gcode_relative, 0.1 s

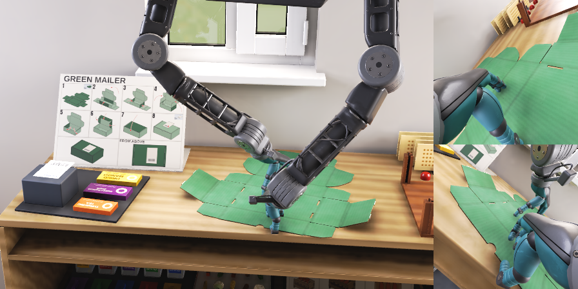R -136 -59 2, 14 6 -99, 91 38 16, 27, tips 14 19 106, 16 78 108, 6 44 74, -10 40 66. L 69 -32 14, 3 -2 -100, -87 48 -4, 96, tips 15 14 121, 24 -106 124, 6 -106 125, -10 -40 66. Base. Camera -1631 -410 867, 88 30 -38, 32 -95 1

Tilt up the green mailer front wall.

T1 G91 G1 X3.8 Y0.0 Z0.6 A0.0 B0.0 C0.0 S29.5
T2 G91 G1 X0.0 Y0.0 Z0.0 A0.0 B0.0 C0.0 S89.6
